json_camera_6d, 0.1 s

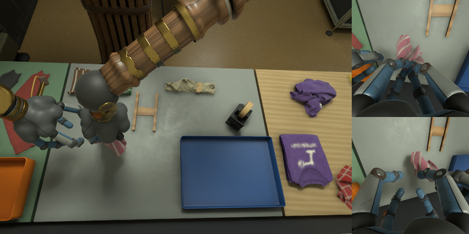R -335 50 613, 24 37 90, 69 59 -43, 57, tips 0 -38 179, 38 0 179, 0 38 179, -39 0 179. L -221 52 622, -24 36 90, 69 -59 42, 3, tips 0 7 180, 13 1 177, 2 -15 178, -5 -4 181. Base. Camera 800, 7 -37 -93
{"right": {"position": [-0.335, 0.050, 0.613], "rotation": [0.685, -0.720, 0.107, 0.687, 0.590, -0.425], "gripper": 0.057, "thumb": [0.000, -0.038, 0.179], "index": [0.038, 0.000, 0.179], "middle": [0.000, 0.038, 0.179], "ring": [-0.039, 0.000, 0.179]}, "left": {"position": [-0.221, 0.052, 0.622], "rotation": [-0.685, -0.721, 0.105, 0.687, -0.591, 0.423], "gripper": 0.003, "thumb": [0.000, 0.007, 0.180], "index": [0.013, 0.001, 0.177], "middle": [0.002, -0.015, 0.178], "ring": [-0.005, -0.004, 0.181]}, "base": [0.000, 0.000, 0.000]}

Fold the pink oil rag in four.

{"right": {"position": [-0.342, 0.049, 0.612], "rotation": [0.680, -0.728, 0.088, 0.681, 0.584, -0.441], "gripper": 0.057, "thumb": [0.000, -0.038, 0.179], "index": [0.039, 0.000, 0.179], "middle": [0.000, 0.038, 0.179], "ring": [-0.037, 0.000, 0.179]}, "left": {"position": [-0.221, 0.052, 0.622], "rotation": [-0.685, -0.721, 0.105, 0.687, -0.591, 0.423], "gripper": 0.000, "thumb": [0.000, -0.021, 0.161], "index": [-0.018, 0.000, 0.155], "middle": [0.000, 0.017, 0.155], "ring": [0.038, 0.000, 0.151]}, "base": [0.000, 0.000, 0.000]}
